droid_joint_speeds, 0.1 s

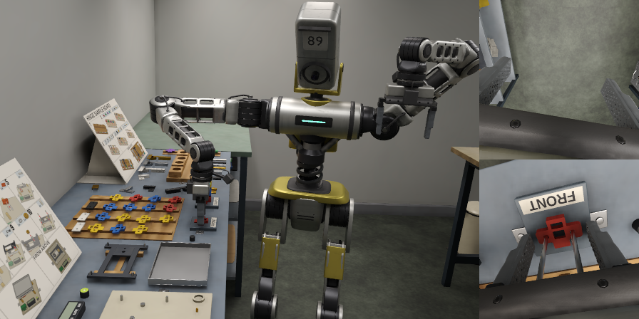R joints 97 81 -116 130 -102 75 -52, 308 -312 29, 0 0 -100, 97 22 0, 64. L joints -9 136 38 110 -39 92 -139, 326 238 351, 0 0 -100, 0 100 0, 110. Torso joints 427. Base. Camera 1494 40 595, -94 -19 -29, -21 98 4

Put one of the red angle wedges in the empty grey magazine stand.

[-0.01, 0.00, 0.00, 0.00, -0.01, -0.01, 0.00, 0.37, 0.00, 0.00, 0.00, 0.00, 0.00, 0.00, 0.00, 0.00, 0.000, 0.000, 0.000, 0.00]
